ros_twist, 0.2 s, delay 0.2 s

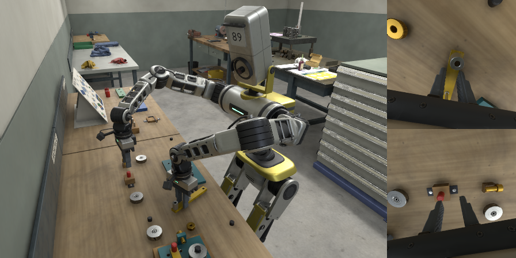R 538 -164 82, 0 0 -100, 0 -100 0, 32. L 416 96 17, 0 1 -100, 30 -95 -1, 22. Base. Camera 745 778 690, -43 -78 -44, -87 49 0

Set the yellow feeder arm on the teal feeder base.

right_twist: {linear: {x: 0.000, y: 0.000, z: 0.000}, angular: {x: 0.00, y: 0.00, z: 0.00}}
right_gripper: {position: 0.032}
left_twist: {linear: {x: -0.041, y: -0.088, z: 0.144}, angular: {x: 0.01, y: 0.01, z: 0.70}}
left_gripper: {position: 0.000}
cmd_vel: {linear: {x: 0.000, y: 0.000}, angular: {z: 0.00}}
